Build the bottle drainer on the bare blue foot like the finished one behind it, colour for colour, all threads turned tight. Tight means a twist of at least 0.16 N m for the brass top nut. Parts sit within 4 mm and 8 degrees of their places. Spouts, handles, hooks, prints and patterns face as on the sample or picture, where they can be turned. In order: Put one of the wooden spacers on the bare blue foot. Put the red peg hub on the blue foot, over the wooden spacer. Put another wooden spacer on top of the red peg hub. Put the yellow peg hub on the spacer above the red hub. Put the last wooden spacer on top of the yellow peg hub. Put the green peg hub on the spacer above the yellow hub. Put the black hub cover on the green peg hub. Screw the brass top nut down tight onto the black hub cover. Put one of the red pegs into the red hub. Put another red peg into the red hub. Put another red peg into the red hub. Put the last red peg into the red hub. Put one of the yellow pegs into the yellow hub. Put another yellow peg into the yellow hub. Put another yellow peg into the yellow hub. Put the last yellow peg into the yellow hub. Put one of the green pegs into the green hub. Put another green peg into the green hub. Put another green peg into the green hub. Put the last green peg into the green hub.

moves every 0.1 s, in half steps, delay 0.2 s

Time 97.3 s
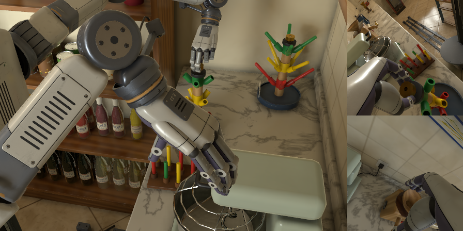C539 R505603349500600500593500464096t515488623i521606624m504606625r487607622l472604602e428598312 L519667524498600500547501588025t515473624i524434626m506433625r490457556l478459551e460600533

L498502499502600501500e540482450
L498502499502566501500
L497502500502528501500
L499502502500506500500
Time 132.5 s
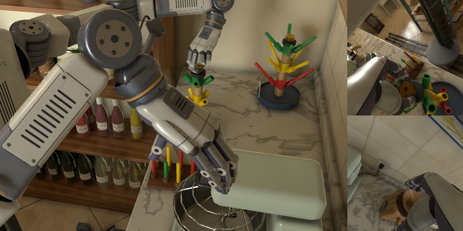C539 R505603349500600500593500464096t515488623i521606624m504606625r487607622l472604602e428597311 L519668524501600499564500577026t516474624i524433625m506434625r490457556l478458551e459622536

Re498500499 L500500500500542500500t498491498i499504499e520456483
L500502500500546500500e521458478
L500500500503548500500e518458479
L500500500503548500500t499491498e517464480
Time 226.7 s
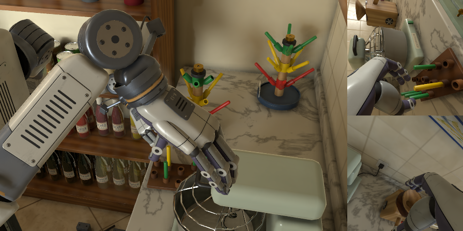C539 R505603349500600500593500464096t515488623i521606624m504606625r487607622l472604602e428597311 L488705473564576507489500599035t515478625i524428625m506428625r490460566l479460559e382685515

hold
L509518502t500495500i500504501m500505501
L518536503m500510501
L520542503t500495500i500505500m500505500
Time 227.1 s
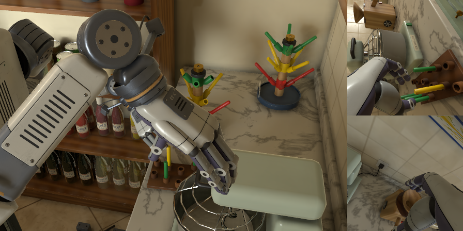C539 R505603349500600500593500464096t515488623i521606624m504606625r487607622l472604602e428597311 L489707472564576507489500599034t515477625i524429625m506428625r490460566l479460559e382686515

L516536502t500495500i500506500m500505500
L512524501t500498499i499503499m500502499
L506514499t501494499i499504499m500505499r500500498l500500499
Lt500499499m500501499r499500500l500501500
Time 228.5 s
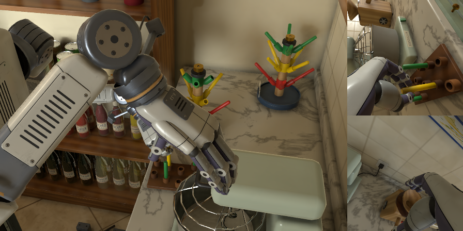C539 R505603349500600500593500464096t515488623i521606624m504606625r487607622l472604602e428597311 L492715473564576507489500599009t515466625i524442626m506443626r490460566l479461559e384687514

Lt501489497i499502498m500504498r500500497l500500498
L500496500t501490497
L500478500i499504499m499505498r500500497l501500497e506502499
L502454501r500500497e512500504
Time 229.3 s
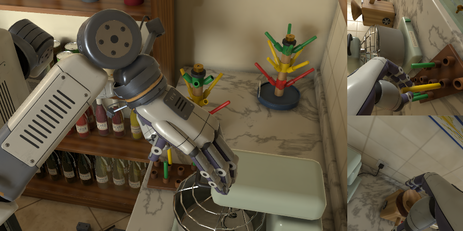C539 R505603349500600500593500464096t515488623i521606624m504606625r487607622l472604602e428597311 L493703473563577508489499599007t515465624i524443626m506444625r490460561l479461556e390686517

L561408518532478514500r500499498l500499498
L562412521531478515500t500491497i499505498l500499498e667454529
L562416521531478515500r499499498e665438520
L562420521532480514500t500490497m500506497r499499499l500499499
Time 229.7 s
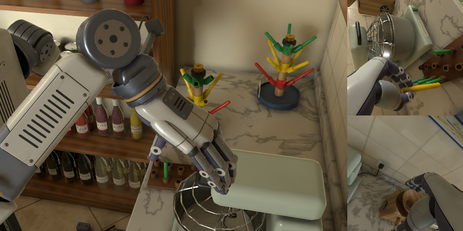C539 R505603349500600500593500464096t515488623i521606624m504606625r487607622l472604602e428597311 L502684477555578529478480595006t516465624i524443626m506443626r491460558l479460553e421681524

L566434522534480515500l500499499e634404517
L573454526534478515500r500499499e614392517
L581482532532478514500t501489496r500499499l500499499e590414499
L587508534530480513500r500498499e573454472
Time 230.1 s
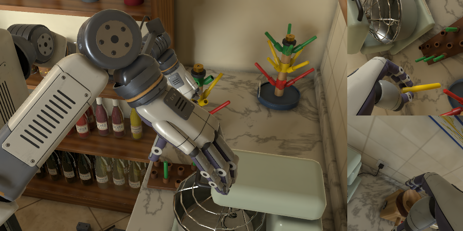C539 R505603349500600500593500464096t515488623i521606624m504606625r487607622l472604602e428597311 L515669482540574554468455584006t515465624i524444625m507444625r490459557l478459552e449662528

L591526532529482514500i498505498e564482450
L585536533528482513500
L553540532521488508500
L519538529512496504500
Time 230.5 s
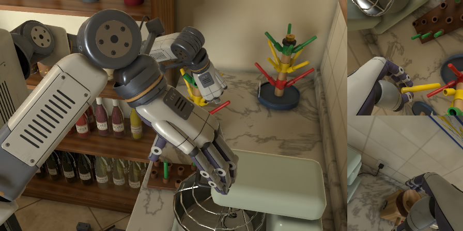C539 R505603349500600500593500464096t515488623i521606624m504606625r487607622l472604602e428597311 L532671491523563574462435566006t516465624i524443625m507444625r490457556l478458551e462656520

L500526517
hold
hold
hold
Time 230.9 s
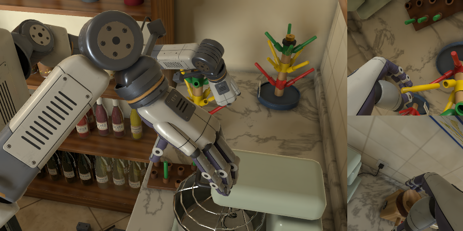C539 R505603349500600500593500464096t515488623i521606624m504606625r487607622l472604602e428597311 L536677496518557580462429559006t516465624i523443625m507444625r490457556l478458551e462656520

L501500498500500500500
hold
L496506505500498500500
L490516513500498503500
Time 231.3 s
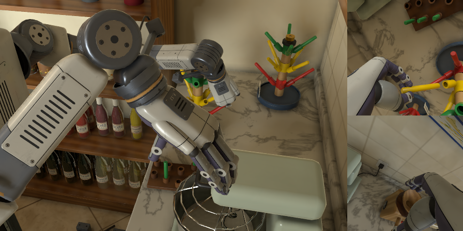C539 R505603348500600500593500464096t515488623i521606624m504606625r487607622l472604602e428597311 L537677496518557580462429559006t516465624i523443625m507444625r490457556l478458551e462656520

L491520516501498506500
L493516512500498503500
L497510508
L496508505
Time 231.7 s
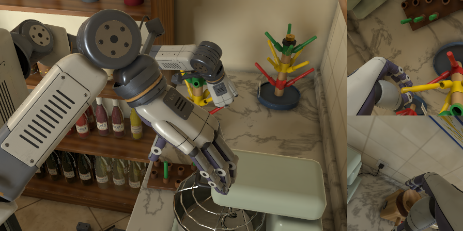C539 R505603349500600500593500464096t515488623i521606624m504606625r487607622l472604602e428597311 L535680498516557580462428559006t516465624i523443625m507444625r490457556l478458551e460657521

L495508506
L494510508
L495508506
hold
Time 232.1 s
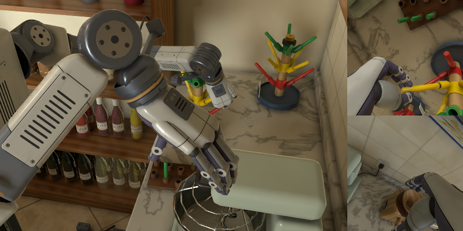C539 R505603349500600500593500464096t515488623i521606624m504606625r487607622l472604602e428597311 L534681500516557580462428558006t516465624i523443625m507444625r490457556l478458551e459657523

hold
hold
L498504506t501487496i499506498m499507497
L495508506t502482494i499509497m499509496
L492512511t502481494m499510496
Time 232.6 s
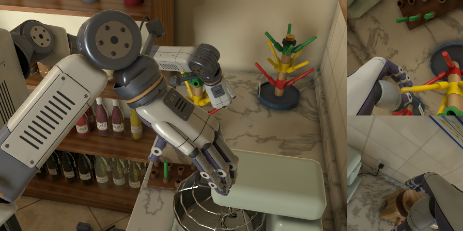C539 R505603348500600500593500464096t515488623i521606624m504606625r487607622l472604602e428597311 L534682500516557580462428558006t515465624i523444625m506444625r490457556l478458551e458657523

L491518516
L488524523t502481493
L488528526
L492520521
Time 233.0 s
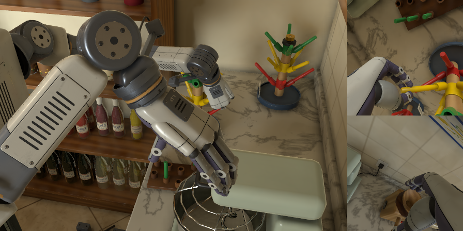C539 R505603348500600500593500464096t515488623i521606624m504606625r487607622l472604602e428597311 L533684501516557580462429559005t514464624i524445625m506444625r490457556l478458551e456657525

hold
L501502506
L503496500
hold
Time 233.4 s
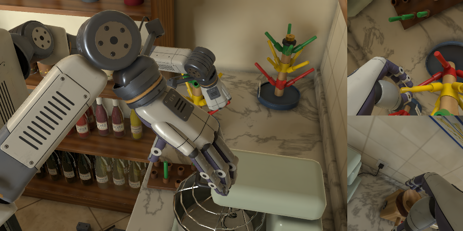C539 R505603348500600500593500464096t515488623i521606624m504606625r487607622l472604602e428597311 L531686503516557580462429559004t514464624i524445625m505444626r490457556l478458551e455657527

L503498500t503482493m500511494
hold
hold
hold
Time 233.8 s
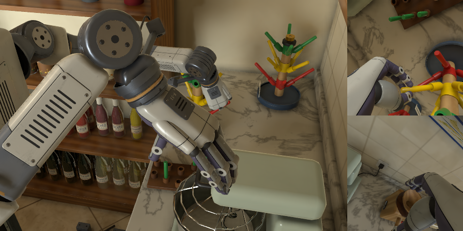C539 R505603349500600500593500464096t515488623i521606624m504606625r487607622l472604602e428597311 L532686503515557580462428558005t515464624i524444625m506444626r490457556l478458551e455657526

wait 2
Lt501491497i499504498m500505497
L500500500501498498500t499500500i500501500m500501500
L501498498t500502500i500498500m500498500
Lt500504500i500496500m500496500
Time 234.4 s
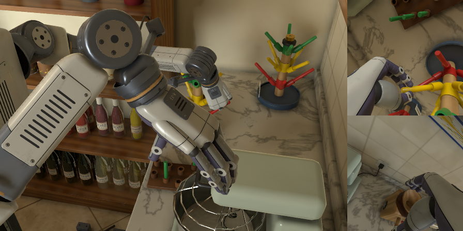C539 R505603349500600500593500464096t515488623i521606624m504606625r487607622l472604602e428597311 L532686503516557580462428558006t515464624i524444625m506443625r490457556l478458551e455657526

L502496497t500510500i500489500m500488499r500501502l500501501
L499496494t500513500i499484500m500485499r500503503l501503503
L484500488499500502500t500509500i499489500m500489500r500502506l500501504
L464506481497502500500m500496500r500501504l500501503
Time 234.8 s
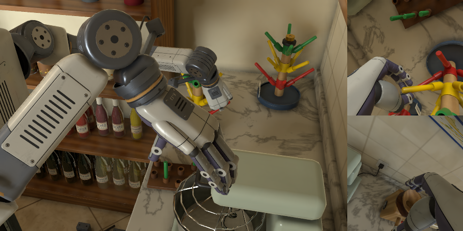C539 R505603349500600500593500464096t515488623i521606624m504606625r487607622l472604602e428597311 L532685503515557581461428558021t515471624i525436625m506435625r490458557l478459551e456657525

L455514467492506497500l501501505
L456518455485512494500r500500502
L469524455477516491500r500500502l501500504
L484528461472518487500r500500502l500500502
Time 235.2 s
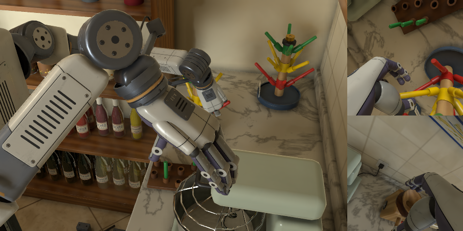C539 R505603349500600500593500464096t515488623i521606624m504606625r487607622l472604602e428597311 L525687497518560578462431562035t515478624i524428625m506428625r490460562l479461557e451658528

L492532464471518486500r500500502
L493532462471518486500r500500502
L493532462471518486500r500500502
L493530462471520486500
